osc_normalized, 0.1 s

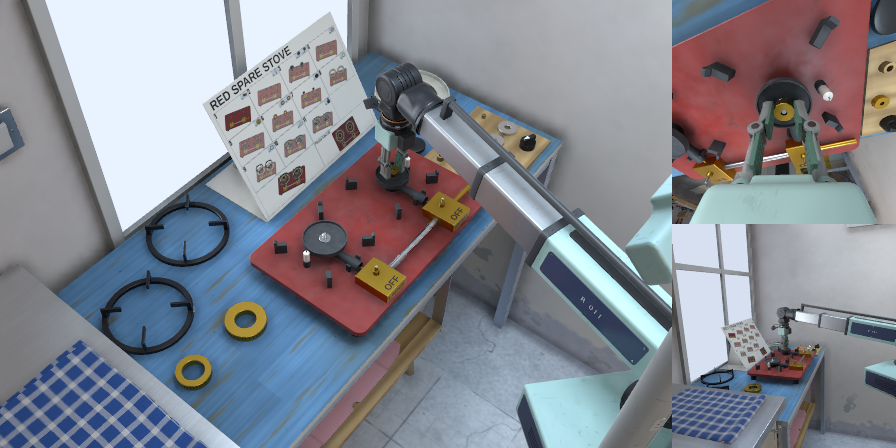R 698 342 100, 0 0 -100, 45 -89 0, 25. Base. Camera -433 630 1241, 65 -9 -75, -14 -99 0

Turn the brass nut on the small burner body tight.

[0.000, 0.000, 0.000, 0.000, -0.001, -0.346, 0.99, 0.000, 0.000, 0.000]
